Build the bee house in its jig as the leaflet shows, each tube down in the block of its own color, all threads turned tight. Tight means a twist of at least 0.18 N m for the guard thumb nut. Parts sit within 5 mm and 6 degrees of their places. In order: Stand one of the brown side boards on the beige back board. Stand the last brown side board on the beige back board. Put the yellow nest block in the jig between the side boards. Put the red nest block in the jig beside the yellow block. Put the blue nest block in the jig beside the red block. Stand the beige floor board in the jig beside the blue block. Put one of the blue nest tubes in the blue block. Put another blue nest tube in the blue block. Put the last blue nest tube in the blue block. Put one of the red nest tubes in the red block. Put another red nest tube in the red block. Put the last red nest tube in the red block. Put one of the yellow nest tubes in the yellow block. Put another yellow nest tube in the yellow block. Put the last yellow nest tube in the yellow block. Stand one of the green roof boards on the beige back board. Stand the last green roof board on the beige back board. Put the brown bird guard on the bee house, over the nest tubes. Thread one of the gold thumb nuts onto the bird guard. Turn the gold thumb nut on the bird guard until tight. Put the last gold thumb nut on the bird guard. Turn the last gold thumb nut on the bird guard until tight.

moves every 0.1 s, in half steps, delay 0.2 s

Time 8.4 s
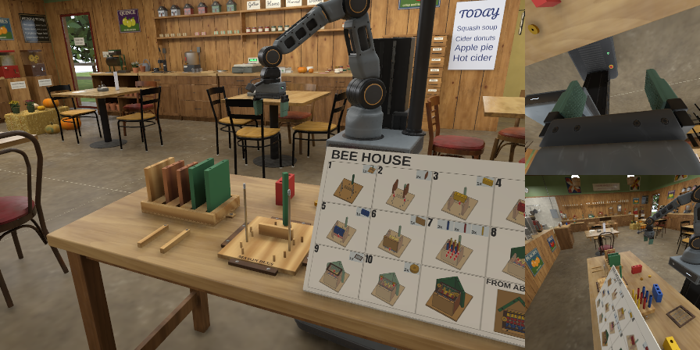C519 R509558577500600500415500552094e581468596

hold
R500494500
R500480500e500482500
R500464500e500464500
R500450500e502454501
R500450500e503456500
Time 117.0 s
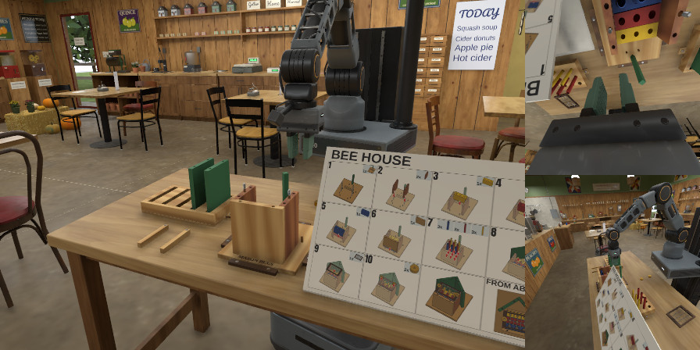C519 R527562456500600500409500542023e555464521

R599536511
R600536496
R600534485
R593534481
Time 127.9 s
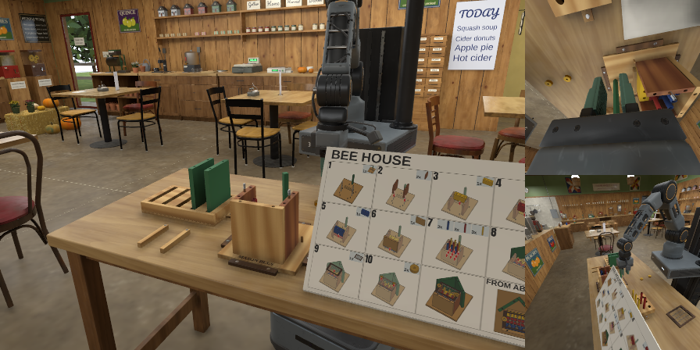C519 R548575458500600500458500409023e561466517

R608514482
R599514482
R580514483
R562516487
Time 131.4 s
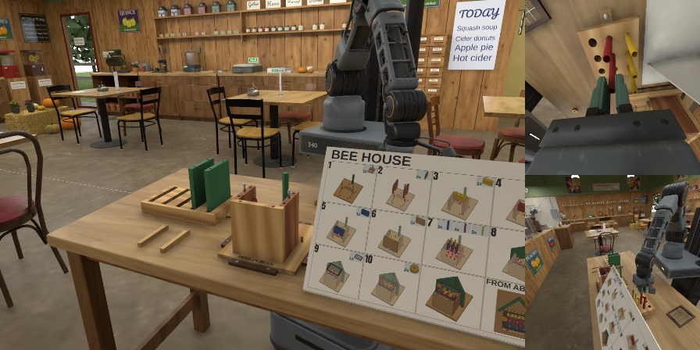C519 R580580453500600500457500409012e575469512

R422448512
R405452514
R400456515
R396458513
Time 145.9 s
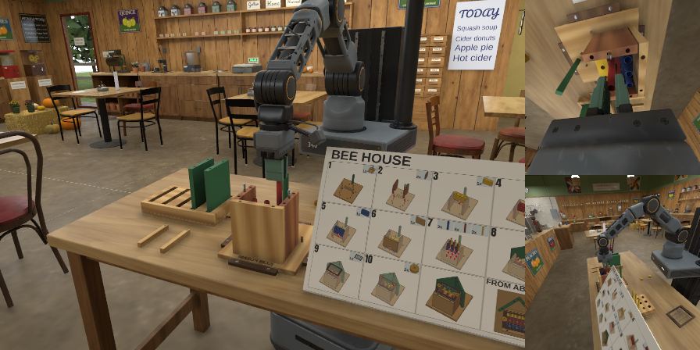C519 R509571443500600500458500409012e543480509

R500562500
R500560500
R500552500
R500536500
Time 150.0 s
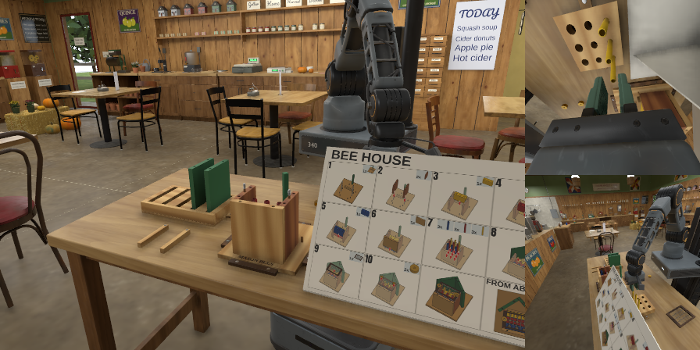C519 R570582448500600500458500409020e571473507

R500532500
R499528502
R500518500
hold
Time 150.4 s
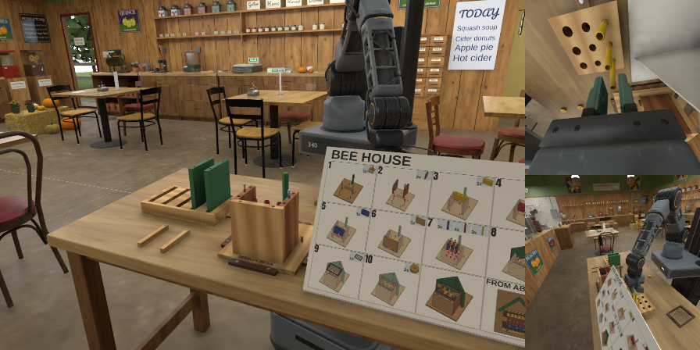C519 R570587448500600500457500410020e571476505

R500502500
hold
R500500500500500500488
hold
hold
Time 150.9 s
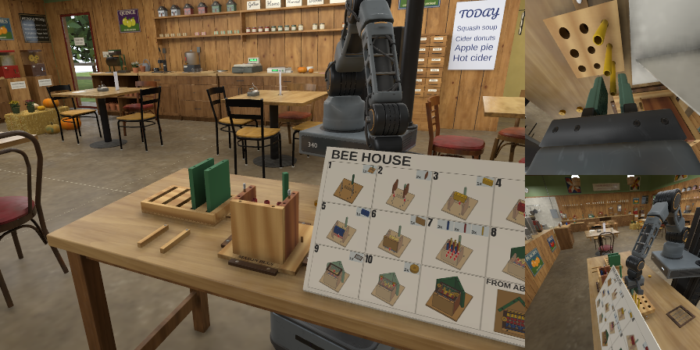C519 R570589448500600500457500410020e571477504

hold
hold
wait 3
R500486500
R500472500
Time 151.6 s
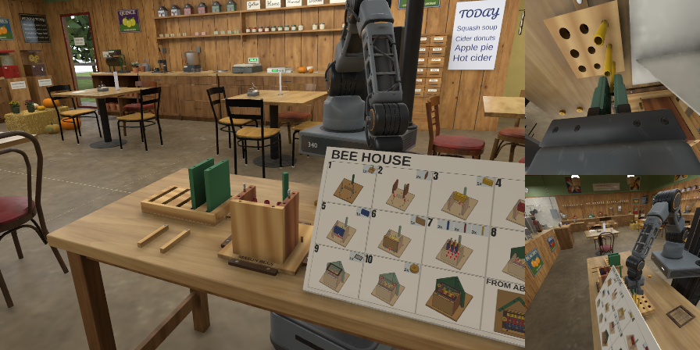C519 R570589448500600500457500409009e571477504

R500458500
R497450501
R494440503
R482434508
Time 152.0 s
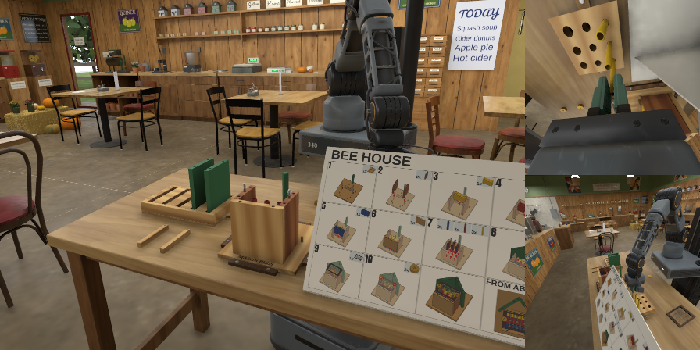C519 R570583448500600500457500409009e571473508

R455436519
R426446530
R406462537
R398476539
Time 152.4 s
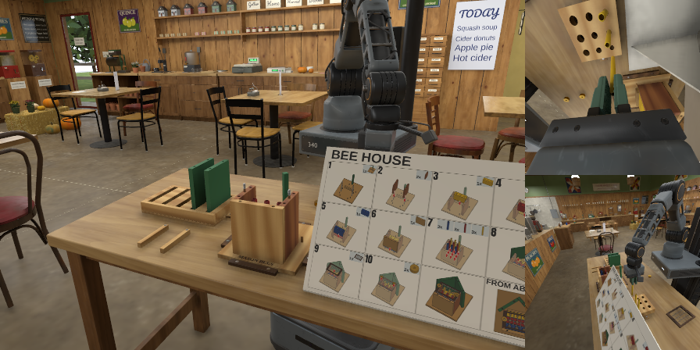C519 R566571450500600500458500409009e569467514

R395484533
R391484527
R390484517
R391484506
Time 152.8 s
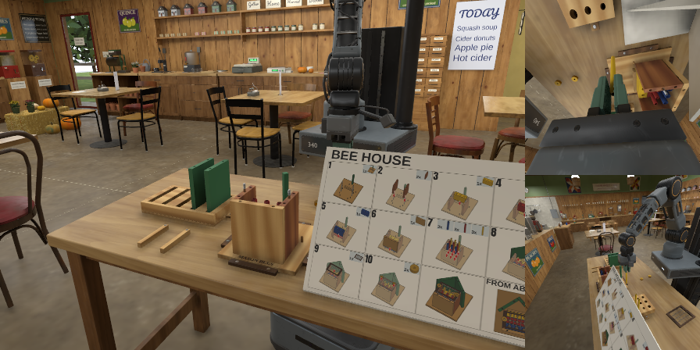C519 R542565458501600500457500409009e559463522

R390486496
R390488487
R397496484
R408506485
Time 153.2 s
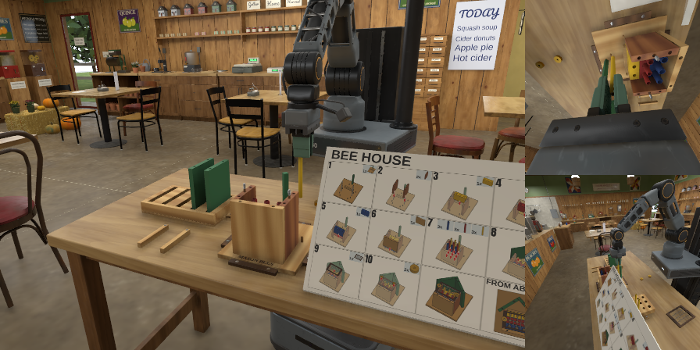C519 R520561459501600500458500409009e549466521

R432518490
R456524492
R478524495
R490520497
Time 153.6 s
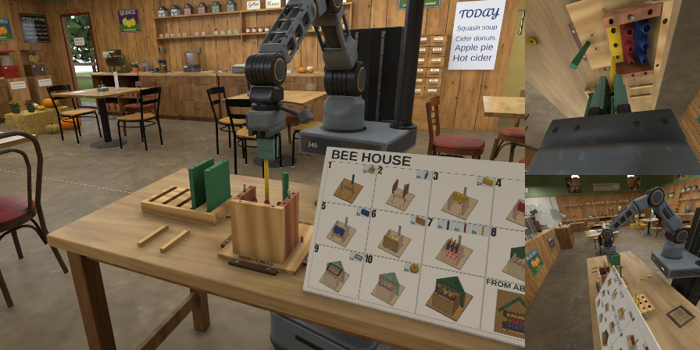C519 R504562456501600500458500409009e542471518

R498514499
R500508500
R500504500
hold
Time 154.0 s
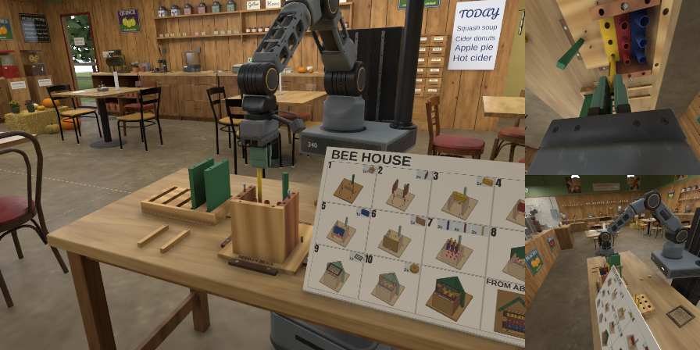C519 R500567456500600500458500409009e540474516

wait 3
R502502501
R502504501
R500506500500498500500
R500510500
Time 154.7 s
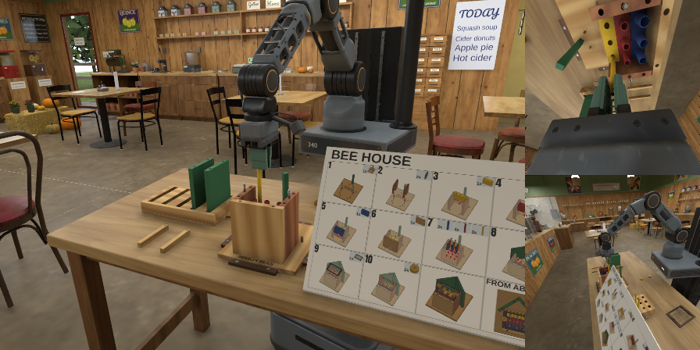C519 R501567456500600500458500409009e540474516

R500510500
R500510500
R500506500
R500504500
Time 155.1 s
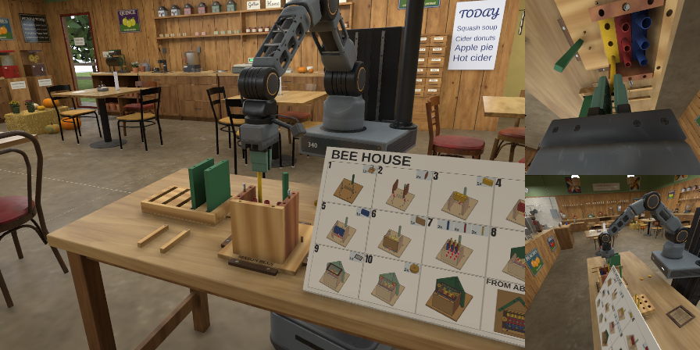C519 R501569456500600500458500409009e540475515

hold
hold
hold
hold
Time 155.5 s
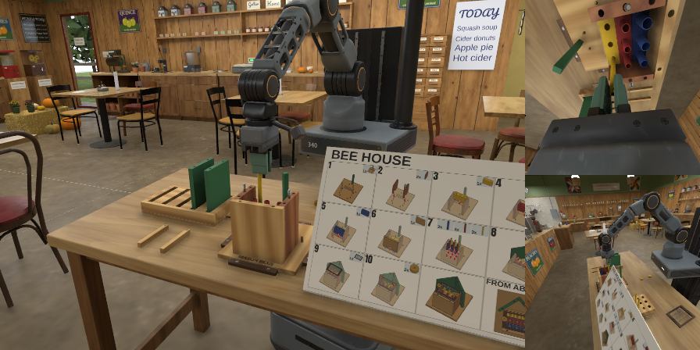C519 R501570456500600500458500409009e539475515

R500512500
R500528500
R500548500
R500560500
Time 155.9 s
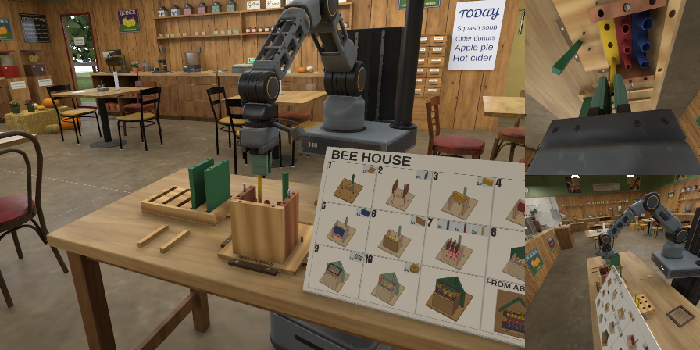C519 R501573456500600500458500409009e539476514

R500560500
R500552500
R500536500
R500524500500500500505
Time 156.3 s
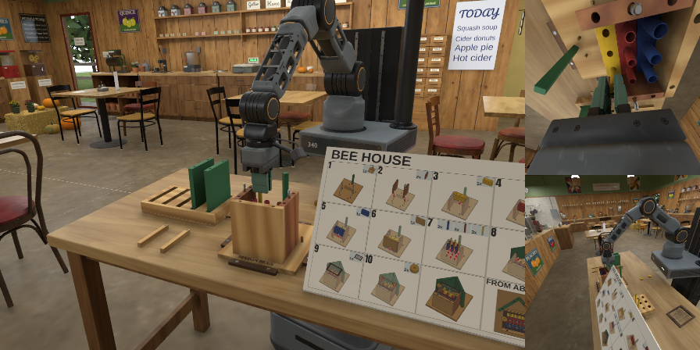C519 R501584455500600500458500409009e536482510

hold
hold
R500500500
hold
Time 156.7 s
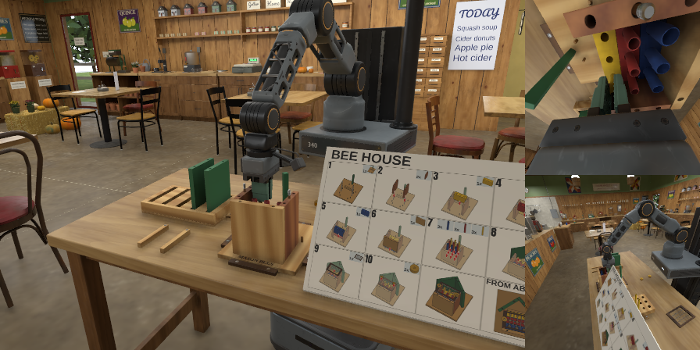C519 R501588455500600500458500409014e536484509

hold
hold
hold
hold
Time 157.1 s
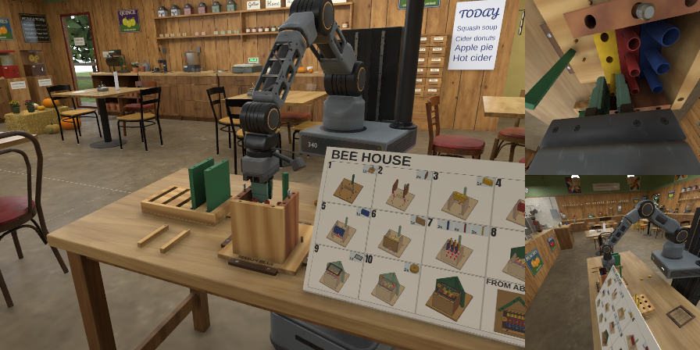C519 R501588455500600500458500409014e536484509

hold
R500488500
R500474500
R500460500
R504454500500500500506
R523458504
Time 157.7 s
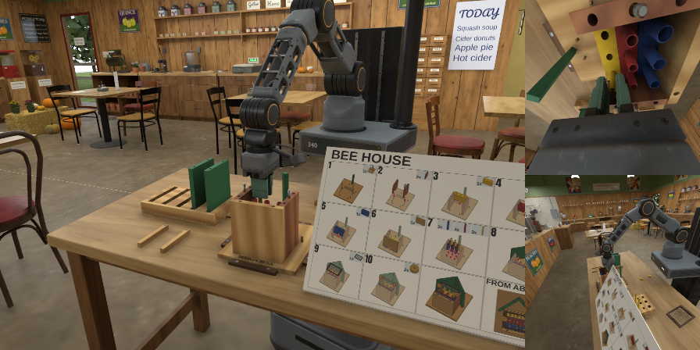C519 R501583455500600500458500409014e537481511

R547466506
R575478509
R595490509
R606498511
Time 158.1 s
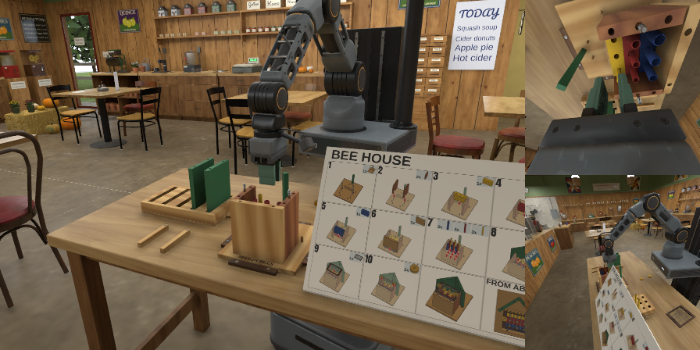C519 R510576457500600500458500409020e543474514

R610502508
R608504503
R609504494
R606504486
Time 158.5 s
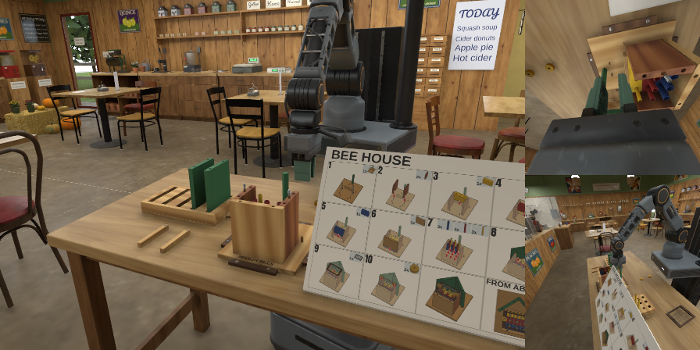C519 R532576458500600500458500409020e554468515

R606504479
R603506470
R600506464
R597506462
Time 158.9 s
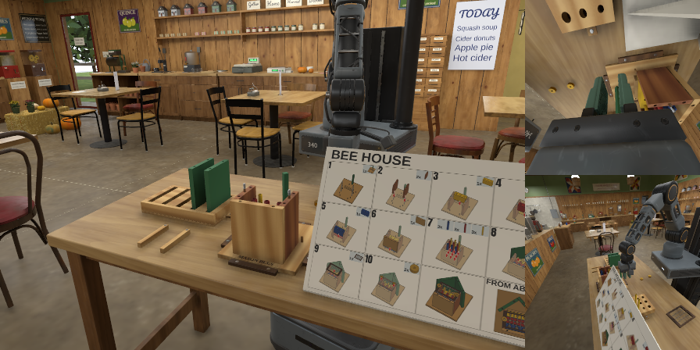C519 R551577455500600500458500409020e561468514

R586508465
R568512472
R548512479
R530512487
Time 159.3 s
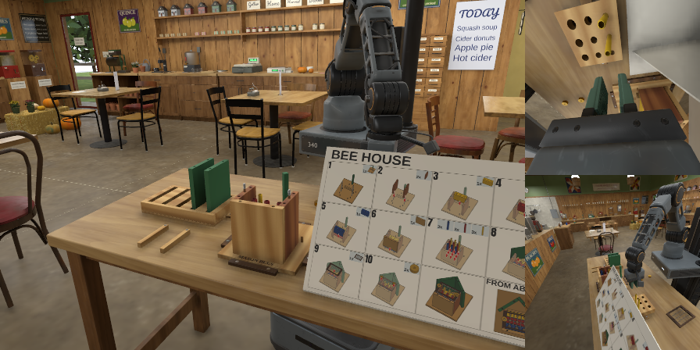C519 R572579447500600500458500409020e572472508

R518512492
R509510496
R503506499
R500504500
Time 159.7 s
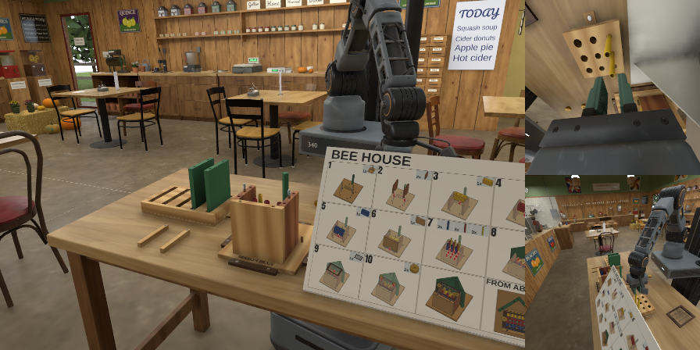C519 R577581444500600500458500409020e574474506

hold
hold
hold
R499508502
R500516500
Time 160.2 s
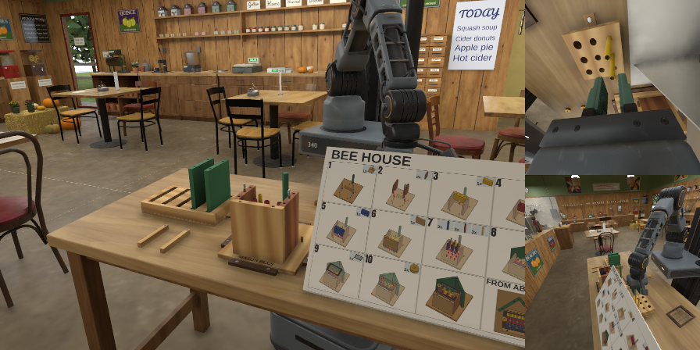C519 R577582444500600500458500409020e574475506

R500528500500502500500
R500532500
R500528500
R500516500
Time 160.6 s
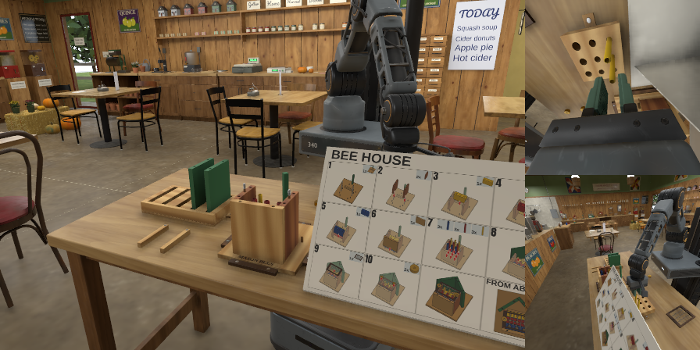C519 R577586444500600500458500409020e574477504

R500508500
hold
hold
R500498500500500500488
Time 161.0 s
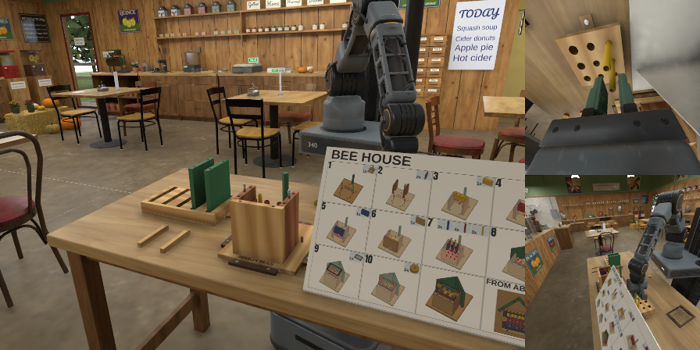C519 R577589444500600500457500410020e574479503

hold
hold
hold
hold
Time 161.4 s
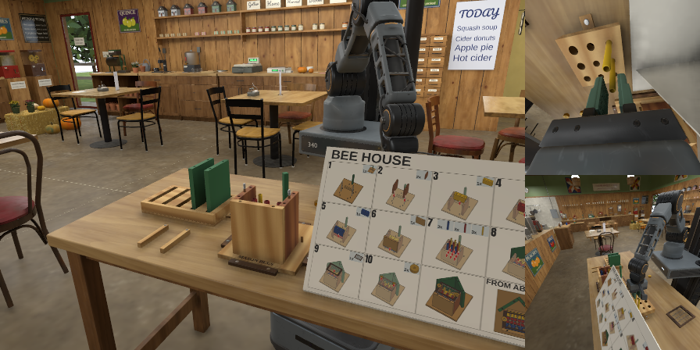C519 R577589444500600500457500410010e574478503

hold
R500486500
R500472500
R500456500
R499446502
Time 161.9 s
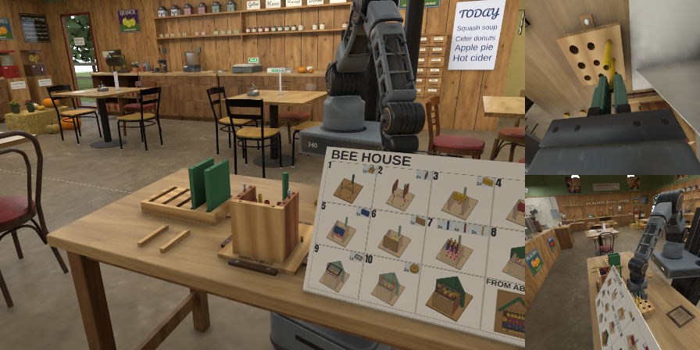C519 R577586444500600500457500410009e574477504

R491436509
R477432517
R451438535
R428450552
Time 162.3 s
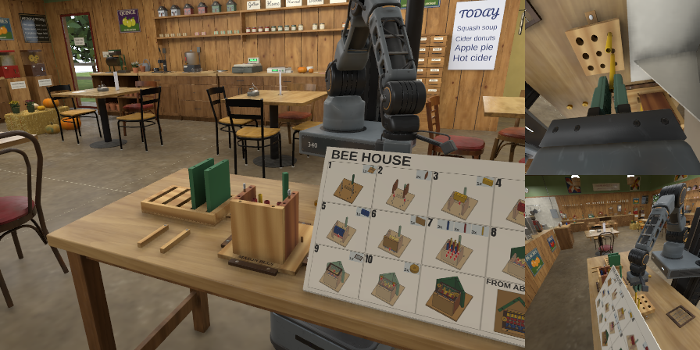C519 R575574446500600500458500409009e573470511

R413466562
R405476564
R396484555
R393486541
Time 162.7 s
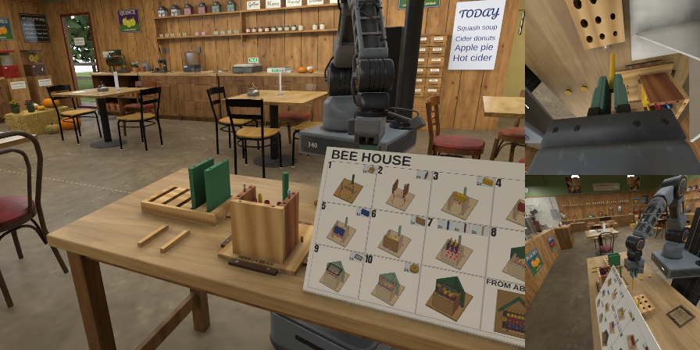C519 R558566458501600500457500410009e566462522

R388486520
R387484501
R384484482
R388488467
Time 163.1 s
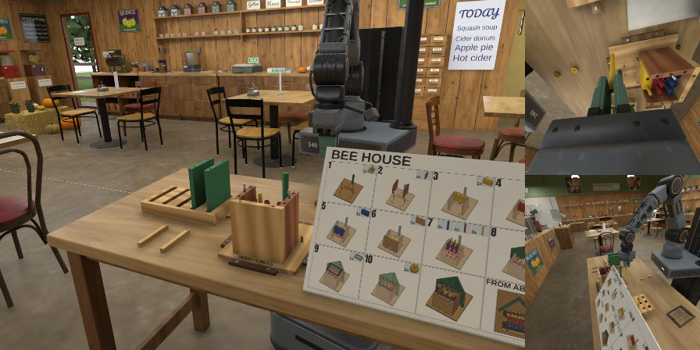C519 R538563463501600500457500410009e560460526

R394496460
R405504461
R426516468
R448526478
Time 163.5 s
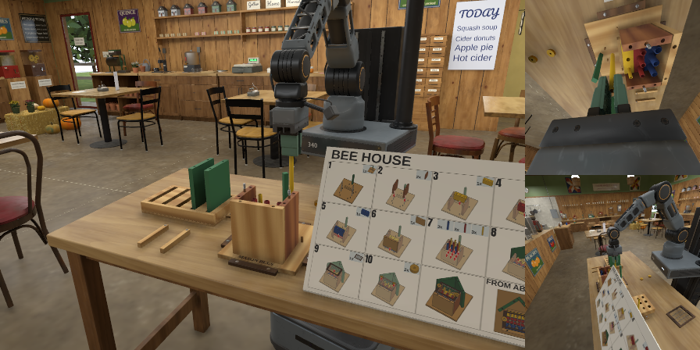C519 R516561457501600500458501409009e550465521

R473528487
R490522494
R497514498
R500510500
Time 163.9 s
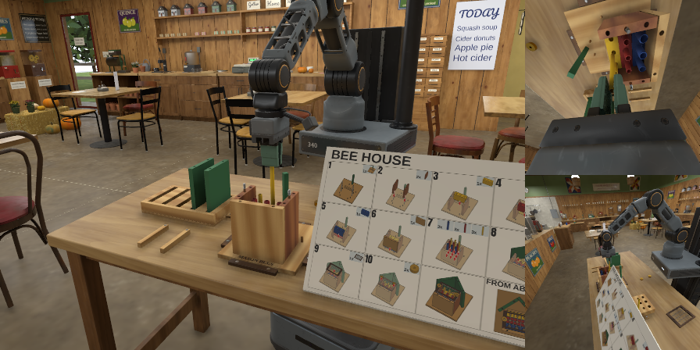C519 R507565453501600500458501409009e543472516

hold
hold
hold
hold
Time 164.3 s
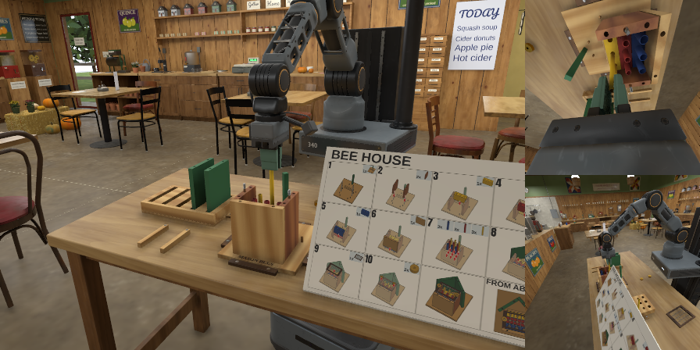C519 R507567453500600500457500409009e543473515

hold
R500502500
R500504500500498500500
R500508500
R500510500
R500510500
R498508499
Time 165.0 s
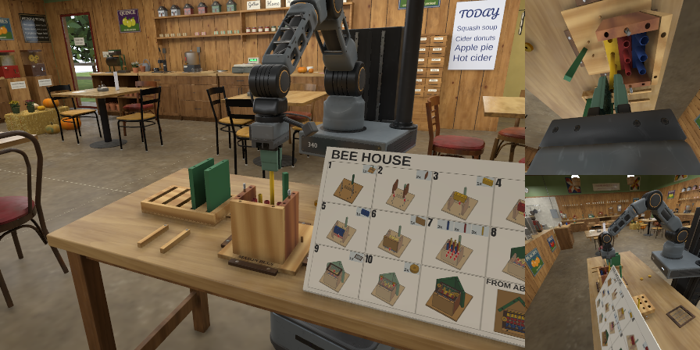C519 R507568453500600500458500409009e542474514

R500506500
hold
hold
hold
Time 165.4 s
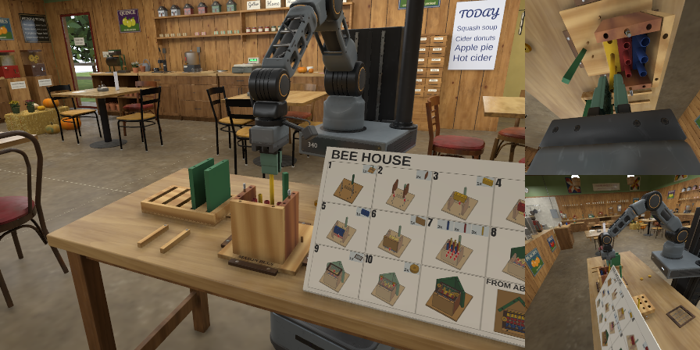C519 R506570453500600500458500409009e542474514

R500512500
R500528500
R500550500
R498562499
R500560500
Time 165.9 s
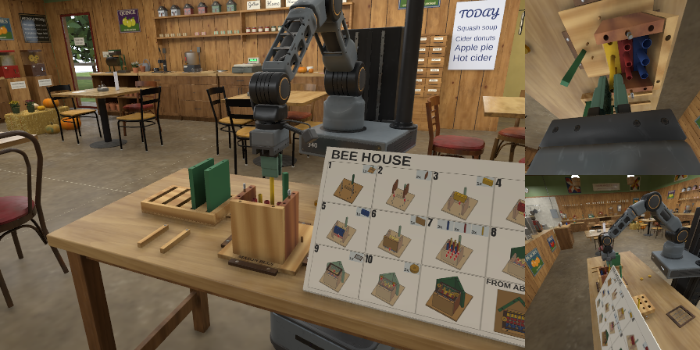C519 R507574453500600500458500409009e541477512

R500550500
R500536500
R500524500498500499505
hold
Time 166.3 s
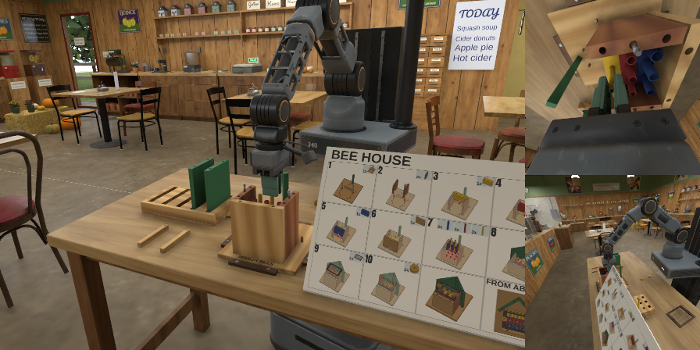C519 R506585453500600500458500409009e539482508

hold
R500500500
hold
hold
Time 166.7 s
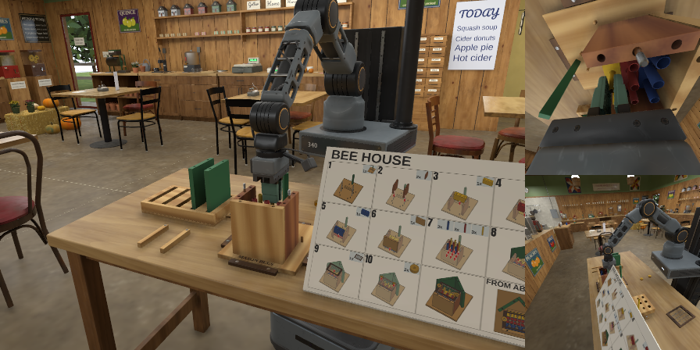C519 R506587453501600499458500409010e539483508

hold
hold
hold
R500486500
R500472500
